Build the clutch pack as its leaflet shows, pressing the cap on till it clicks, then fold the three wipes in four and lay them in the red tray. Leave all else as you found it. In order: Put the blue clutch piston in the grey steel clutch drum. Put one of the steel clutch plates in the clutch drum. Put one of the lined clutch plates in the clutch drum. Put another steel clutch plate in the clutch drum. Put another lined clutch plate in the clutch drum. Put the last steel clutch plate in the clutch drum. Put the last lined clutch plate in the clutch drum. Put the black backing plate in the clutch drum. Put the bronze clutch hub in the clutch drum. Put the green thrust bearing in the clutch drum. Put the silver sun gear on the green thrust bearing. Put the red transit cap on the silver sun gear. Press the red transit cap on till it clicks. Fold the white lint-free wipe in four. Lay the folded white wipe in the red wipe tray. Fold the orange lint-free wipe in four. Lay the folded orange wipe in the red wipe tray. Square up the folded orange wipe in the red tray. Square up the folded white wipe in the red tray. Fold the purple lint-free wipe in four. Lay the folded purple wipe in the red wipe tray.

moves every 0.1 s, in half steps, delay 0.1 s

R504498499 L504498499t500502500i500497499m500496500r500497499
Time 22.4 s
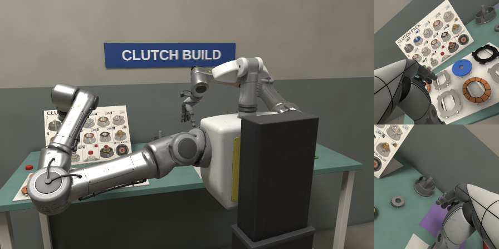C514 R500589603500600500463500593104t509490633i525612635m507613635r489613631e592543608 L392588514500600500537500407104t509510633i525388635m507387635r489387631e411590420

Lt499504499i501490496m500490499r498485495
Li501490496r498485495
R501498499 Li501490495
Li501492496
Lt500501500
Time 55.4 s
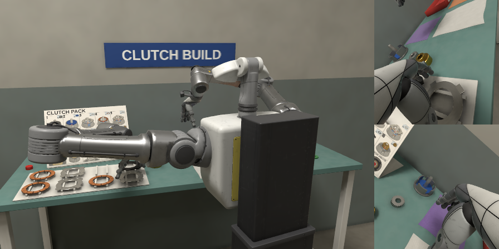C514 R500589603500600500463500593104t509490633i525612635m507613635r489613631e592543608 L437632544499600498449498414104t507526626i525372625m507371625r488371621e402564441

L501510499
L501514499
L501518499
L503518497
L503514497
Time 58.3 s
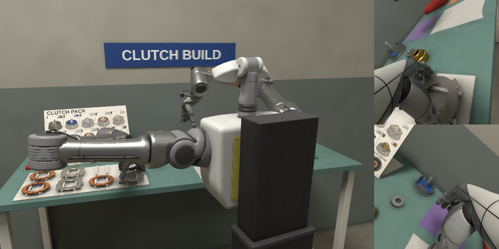C514 R500589603500600500463500593104t509490633i525612635m507613635r489613631e592543608 L437636544499600498449498414104t509509633i525372625m507374629r488371621e402569441

L501476499
L501478499
L503480497
L501482499
L501488499
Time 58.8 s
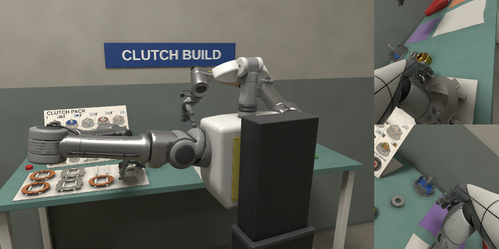C514 R500589603500600500463500593104t509490633i525612635m507613635r489613631e592543608 L437631544499600498449498414104t509509633i525372625m507374629r488371621e403563441

L501492499
hold
L503496497
hold
hold
L504492502
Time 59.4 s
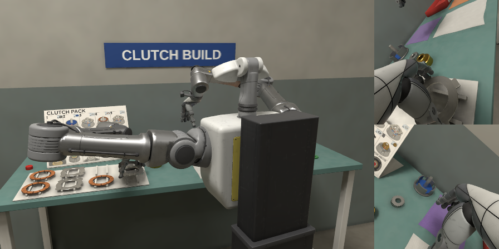C514 R500589603500600500463500593104t509490633i525612635m507613635r489613631e592543608 L437630544499600498449498414104t509509633i525372625m507374629r488371621e403563441

L504486507
L504476513
L505468520
L508458531
L509452541
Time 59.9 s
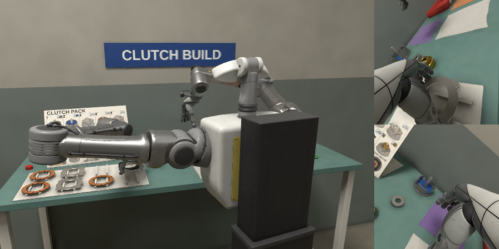C514 R500589603500600500463500593104t509490633i525612635m507613635r489613631e592543608 L438626547499600498449498414104t509509633i525372625m507374629r488371621e401566443

L510454554
L513462565
L514474575501502499500
L515482580
L517488578500502500500
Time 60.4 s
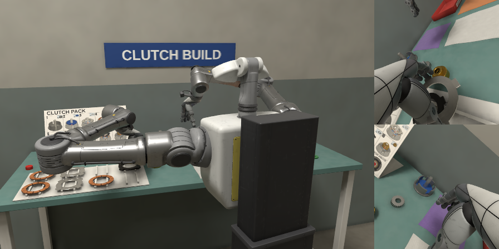C514 R500589603500600500463500593104t509490633i525612635m507613635r489613631e592543608 L440616565500600498448498414104t509509633i525372625m507374629r488371621e397583467

L517488578
L515488580
L515488580501500499500
L515490580
L514490578503502500500
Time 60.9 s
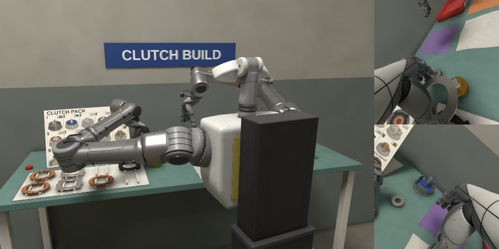C514 R500589603500600500463500593104t509490633i525612635m507613635r489613631e592543608 L444614587501600496448497415104t509509633i525372625m507374629r488371621e400590493

L514490578503502500500
L514490578
L515492580
L517492578503500500500
L515492580
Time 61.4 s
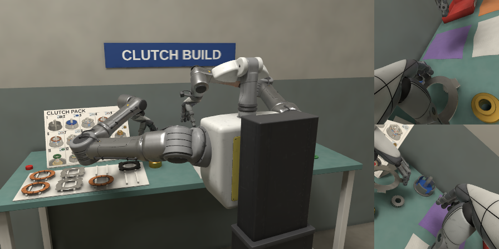C514 R500589603500600500463500593104t509490633i525612635m507613635r489613631e592543608 L448612609502600496446498416104t509509633i525372625m507374629r488371621e407591514

L514494578
L517494578503500500500
L517494578
L517496578
L517498578
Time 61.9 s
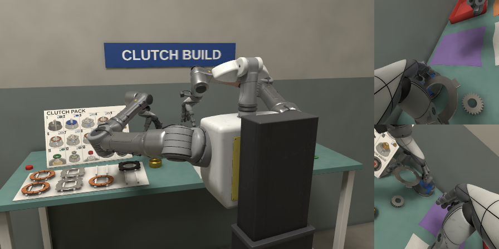C514 R500589603500600500463500593104t509490633i525612635m507613635r489613631e592543608 L452611630502600496446498416104t509509633i525372625m507374629r488371621e419588533

L517496578
L517496578
L517498578
L517500575
L515510571
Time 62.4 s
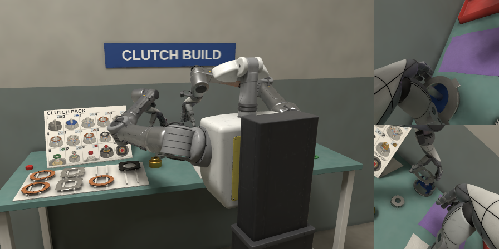C514 R500589603500600500463500593104t509490633i525612635m507613635r489613631e592543608 L456611650502600496446498416104t509509633i525372625m507374629r488371621e432583547

L511524561
L506544536
L500558511
L494558497
L497546494
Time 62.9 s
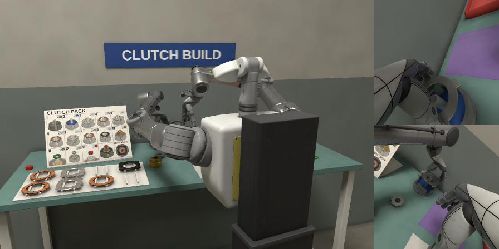C514 R500589603500600500463500593104t509490633i525612635m507613635r489613631e592543608 L459621663502600496446498416104t509509633i525372625m507374629r488371621e448583558

L500526494500500500500
L502510496
L502502496
L502504496
hold
